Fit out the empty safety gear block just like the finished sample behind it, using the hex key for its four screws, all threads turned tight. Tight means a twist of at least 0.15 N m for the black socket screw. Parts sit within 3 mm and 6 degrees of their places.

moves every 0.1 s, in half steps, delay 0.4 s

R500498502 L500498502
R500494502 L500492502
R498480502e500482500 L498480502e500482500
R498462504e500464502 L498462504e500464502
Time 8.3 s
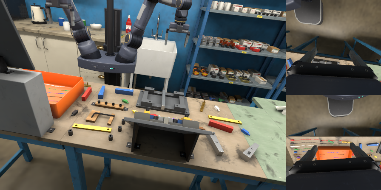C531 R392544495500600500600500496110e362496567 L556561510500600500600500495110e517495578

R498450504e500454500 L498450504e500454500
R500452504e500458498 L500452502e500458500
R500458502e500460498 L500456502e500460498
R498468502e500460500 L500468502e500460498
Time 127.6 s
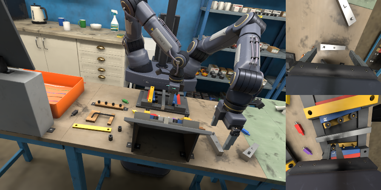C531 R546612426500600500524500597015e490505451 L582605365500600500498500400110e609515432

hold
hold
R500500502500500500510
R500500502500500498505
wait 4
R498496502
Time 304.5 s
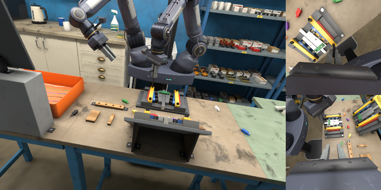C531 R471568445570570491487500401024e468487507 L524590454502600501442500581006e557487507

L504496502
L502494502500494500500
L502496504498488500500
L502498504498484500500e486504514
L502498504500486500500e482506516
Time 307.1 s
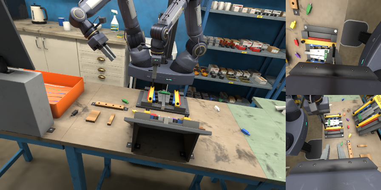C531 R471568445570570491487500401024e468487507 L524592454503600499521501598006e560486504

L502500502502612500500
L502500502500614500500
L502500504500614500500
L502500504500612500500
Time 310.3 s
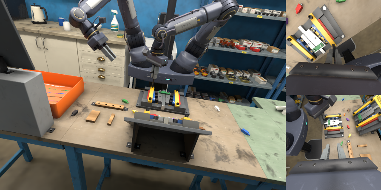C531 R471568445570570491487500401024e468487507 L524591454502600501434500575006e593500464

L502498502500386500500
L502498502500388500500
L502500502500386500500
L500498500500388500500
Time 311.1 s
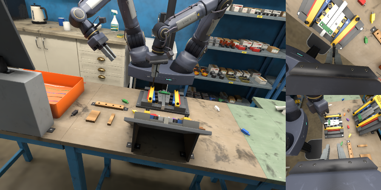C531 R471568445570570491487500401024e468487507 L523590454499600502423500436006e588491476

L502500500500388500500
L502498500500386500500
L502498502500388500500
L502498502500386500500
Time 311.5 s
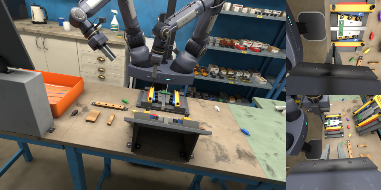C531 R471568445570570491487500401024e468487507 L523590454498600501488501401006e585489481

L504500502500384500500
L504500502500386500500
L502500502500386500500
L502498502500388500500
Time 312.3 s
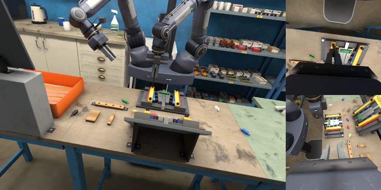C531 R471568445570570491487500401024e468487507 L523590454500600498600500500006e574485493

L502498502500386500500
L502498502500388500500
L502500502500388500500
L502500502498390500500
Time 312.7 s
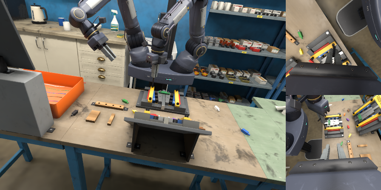C531 R471568445570570491487500401024e468487507 L524590454502600499558500581006e565485501

L502500502500402500500
L502498502500422500500
L502498500500450500500
L502500502500472500500e480508514
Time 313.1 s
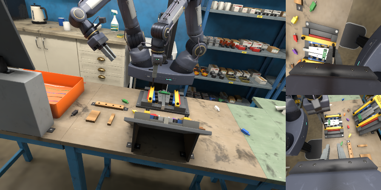C531 R471568445570570491487500401024e468487507 L524590454502600500488500599006e559486506

L504502502500486500500
Le486508510
L504504502
L502506502
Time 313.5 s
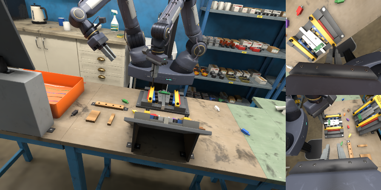C531 R471568445570570491487500401024e468487507 L523590454502600501433500574006e552489512

hold
hold
hold
L502500502500548500500
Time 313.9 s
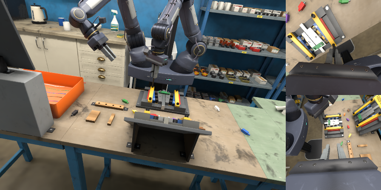C531 R471568445570570491487500401024e468487507 L524591454502600501430500572006e550490513

L502502502498594500500
L502502500500612500500
L502500500500614500500
L502500500500612502500
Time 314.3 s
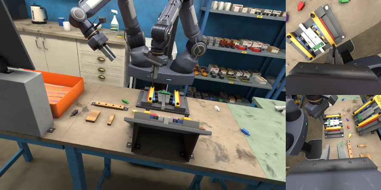C531 R471568445570570491487500401024e468487507 L524592454502600502431500572006e550490513

L502500502500612502500
L502500502500614502500
L502500502500614500500
L502500502502614500500
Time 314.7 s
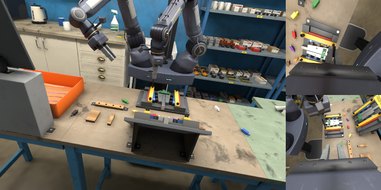C531 R471568445570570491487500401024e468487507 L524592454503600500500500600006e557487507

L502500502502614500500
L502500502500614500500
L502500502500612500500
L502500502502612500500
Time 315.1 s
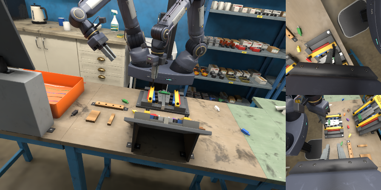C531 R471568445570570491487500401024e468487507 L524592454501600497575501566006e565485500

L502500502502614500500
L502500504500612500500
L502500504500612500500
L502500504500614500500
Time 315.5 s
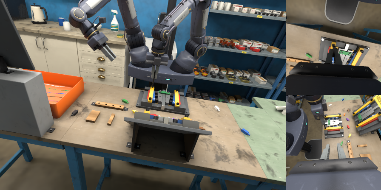C531 R471568445570570491487500401024e468487507 L523592454499600497599500488006e573485493

L502500504500614500500
L502500504500614500500
L502500504502614500500
L502500502502612500500
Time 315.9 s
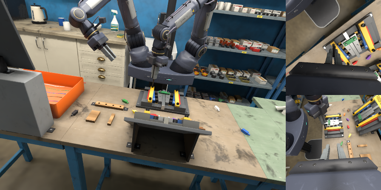C531 R471568445570570491487500401024e468487507 L523592454498600499557500418006e579487486

L504500502500614500500
L504500504500612500500
L504500502500616500500e512514474
L504500502500616500500
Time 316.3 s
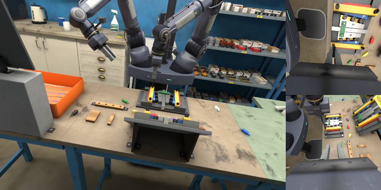C531 R471568445570570491487500401024e468487507 L523592454498600501476500403006e584489479

L504500502500612500500
L502500502500614500500
L502500502500612500500
L502500502500614500500
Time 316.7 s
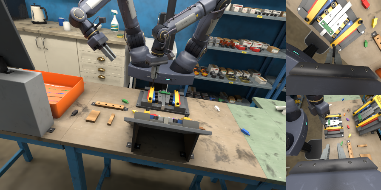C531 R471568445570570491487500401024e468486507 L523592454500600502407500464006e588494472

L502500502500606500500
L502500502500566502500
L502500502502526502500
hold
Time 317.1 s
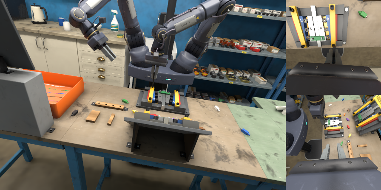C531 R471568445570570491487500401024e468486507 L523592454502600502407501536006e590497468

L502500502500500500500
L502498504
L502490502500492500500
L502482502500478500500
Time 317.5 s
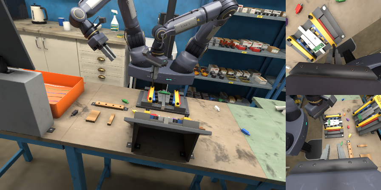C531 R471568445570570491487500401024e468486507 L524592454502600501436500577006e592500464

L502484502500442500500
L502494502500406500500
L500500502500390500500
L500500502500388498500
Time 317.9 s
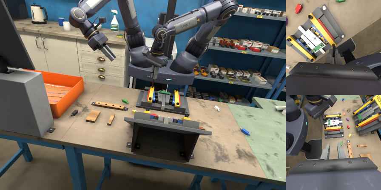C531 R471568445570570491487500401024e468486507 L524592454502600501435500576006e593500465

L502498502500388500500
L502498502500384500500
L502498502500386500500
L500498500500386500500
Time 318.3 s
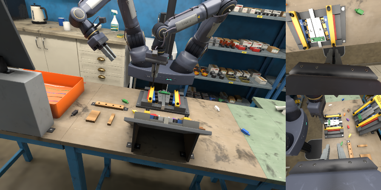C531 R471568445570570491487500401024e468486507 L523590454501600502403500525006e591496469

L502500500500388500500
L502500502500388500500
L502498502500386500500
L502498502500384500500
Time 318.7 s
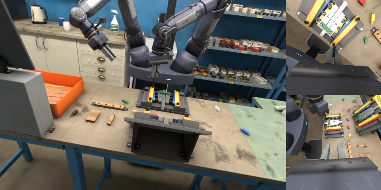C531 R471568445570570491487500401024e468486507 L523590454499600502417500444006e588492475

L502500502500386500500
L502500502500388500500
L502498500500388500500
L502498500500388500500
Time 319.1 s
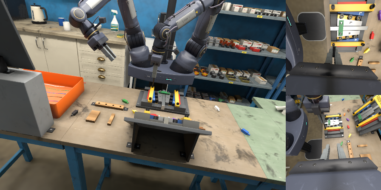C531 R471568445570570491487500401024e468486507 L523590454498600501487500401006e584488481

L502498502500386500500
L502500502500386500500
L502500502500386500500
L502500502500386500500e464498534
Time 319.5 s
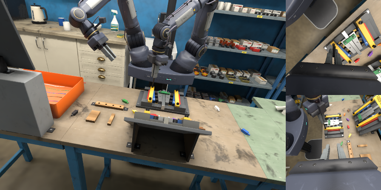C531 R471568445570570491487500401024e468486507 L523590454498600498573500432006e578485489

L504498502500384500500
L504498502500386500500
L502500502500388500500
L502500502500386500500
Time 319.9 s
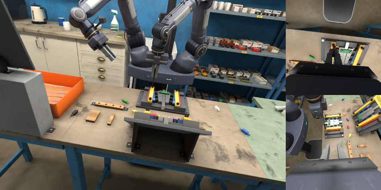C531 R471568445570570491487500401024e468486507 L523591454500600498600500509006e571484495

L502498502498388500500
L502498502498386500500
L502500502500390500500
L502500502500390502500
